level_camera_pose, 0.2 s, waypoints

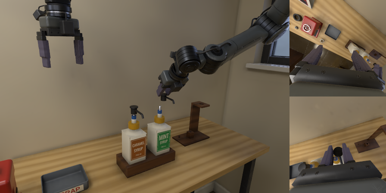R 81 189 744, -28 69 66, 92 0 39, 30. L -244 56 571, -1 100 4, 62 -2 78, 94. Base. Camera 485, 0 27 96, 100 -2 0
R520547436472569566592500539030 L439514393499600504562498578094 B500500500

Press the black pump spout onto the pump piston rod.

R517549431472569566592500539000
